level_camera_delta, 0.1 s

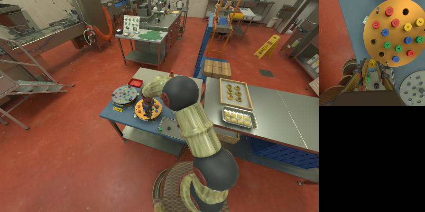R -80 780 509, 1 100 0, 48 -1 88, 26. Camera 1761, 0 79 61, 100 0 0

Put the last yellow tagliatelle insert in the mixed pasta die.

R459503530501500501491
